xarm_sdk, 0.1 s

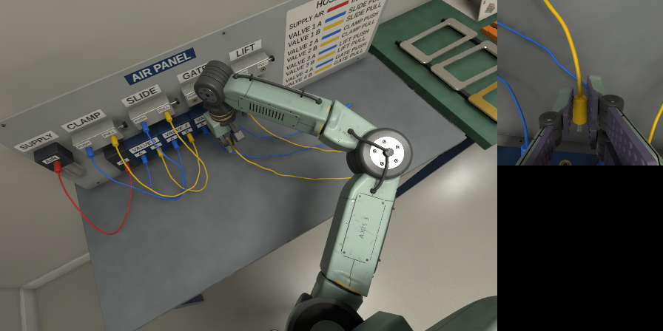R 735 -55 118, 1 1 -100, -11 99 1, 13. Base. Camera 338 38 753, 42 -15 -89, -48 -88 -8
arm.set_servo_cartesian([735.2, -55.4, 117.7, 179.7, 0.9, -173.8])
arm.set_gripper_position(91)
base.move(0.0, 0.0, 0.0)

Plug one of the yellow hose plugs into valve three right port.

arm.set_servo_cartesian([770.4, -61.8, 111.7, 179.8, 2.3, -179.8])
arm.set_gripper_position(0)
base.move(-0.1, 0.0, 0.0)
